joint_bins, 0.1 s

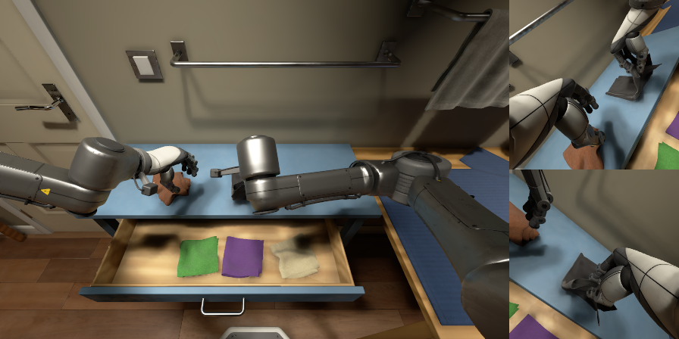R joints 62 30 -74 127 32 -102 96, 529 18 919, -3 0 -100, 100 5 -3, 0, tips 17 44 134, 25 59 136, 6 58 134, -11 53 131. L joints 94 79 -127 139 3 -39 101, 519 197 952, 13 -7 -99, -88 46 -14, 47, tips 13 -19 134, 25 -82 135, 7 -82 135, -11 -83 131. Torso joints 714. Base. Head 0 47. Camera 135 2 1412, 68 0 -73, 0 -100 0

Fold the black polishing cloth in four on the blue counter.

128 128 128 128 128 128 128 0 128 128 128 128 128 128 128 128 128 128 128 128 128 128 128 128 128 128 128 114 128 128 128 128 128 128 128 128 128 128 128 128 128 128 128 128 128 128
